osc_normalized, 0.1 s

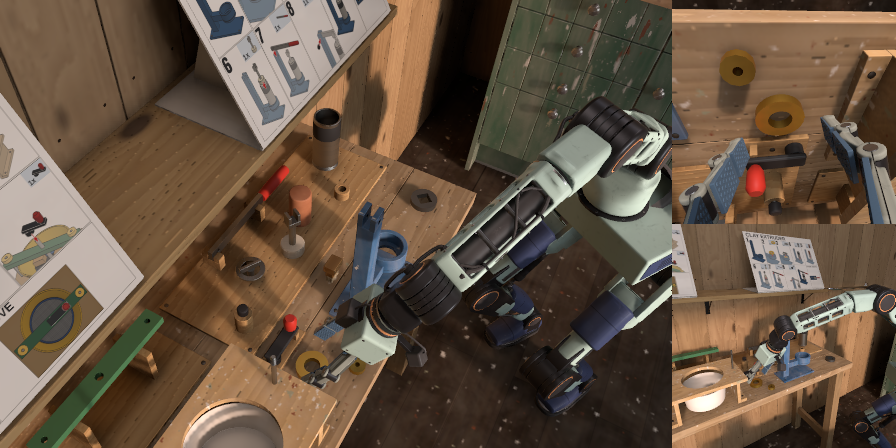R 758 49 46, 38 -34 -86, 67 74 0, 80. Base. Camera 1025 488 999, -35 -54 -77, -87 49 5

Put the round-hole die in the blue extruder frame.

[0.014, -0.017, -0.044, 0.000, 0.000, 0.000, -0.16, 0.000, 0.000, 0.000]
